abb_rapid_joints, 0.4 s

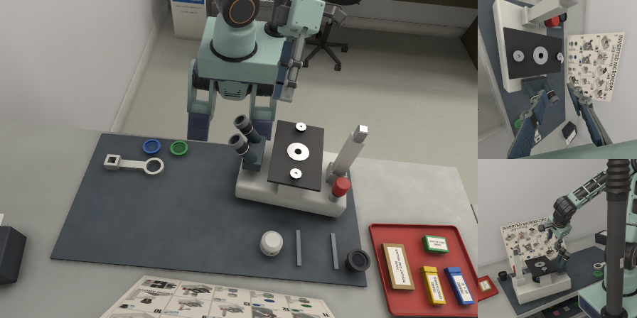R joints 66 37 136 145 -71 77 2, 350 135 296, 67 -9 -73, 73 22 64, 46. Torso joints 357. Base. Camera 862 57 767, -56 -1 -83, -9 99 5
MoveAbsJ [65.7,36.7,135.7,144.6,-71.4,76.7,2.0], vmax, fine, tool0;
g_MoveTo 45.6;
Set_torso [357.3];
Set_base [0.0,0.0,0.0];

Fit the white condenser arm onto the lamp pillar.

MoveAbsJ [78.8,49.6,136.9,144.0,-68.1,79.0,19.3], vmax, fine, tool0;
Set_base [-0.1,0.1,0.0];
